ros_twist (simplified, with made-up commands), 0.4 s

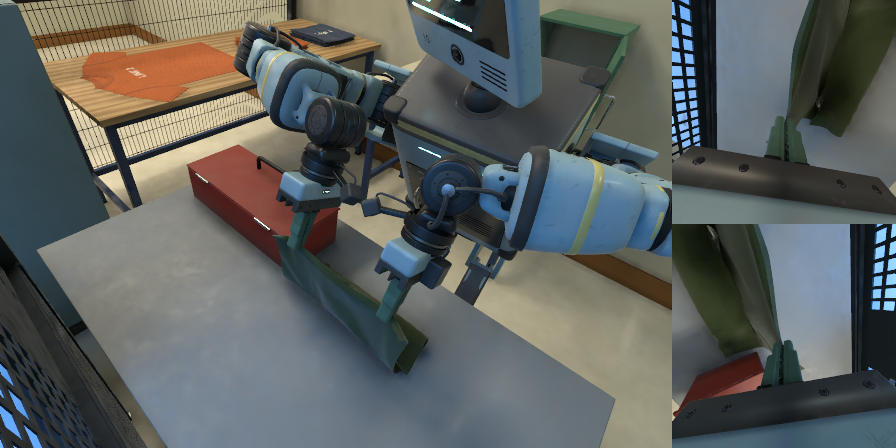R 530 -99 164, 38 -2 -93, 93 -5 38, 2. L 539 98 162, 37 -3 -93, -93 4 -37, 2. Base. Camera 854 234 610, -60 -46 -66, -66 75 7

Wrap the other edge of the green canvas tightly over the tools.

right_twist: {linear: {x: -0.221, y: 0.011, z: -0.003}, angular: {x: 0.01, y: 0.15, z: 0.00}}
right_gripper: {position: 0.000}
left_twist: {linear: {x: -0.218, y: 0.016, z: -0.003}, angular: {x: 0.01, y: 0.16, z: 0.00}}
left_gripper: {position: 0.000}
cmd_vel: {linear: {x: 0.000, y: 0.000}, angular: {z: 0.000}}
